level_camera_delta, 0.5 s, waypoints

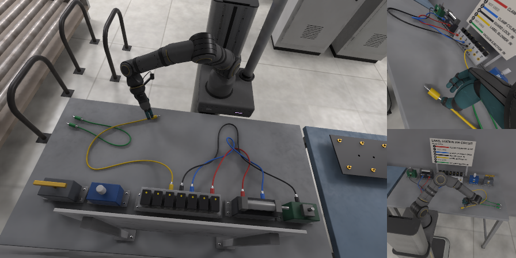R -122 777 543, 11 99 4, 34 0 -94, 21, tips 13 24 104, 20 58 105, 5 57 105. Base. Camera 825, 9 85 52, 99 -11 0

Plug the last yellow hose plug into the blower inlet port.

R515534505500499501500t499499501i501498501m500500501 B500500500
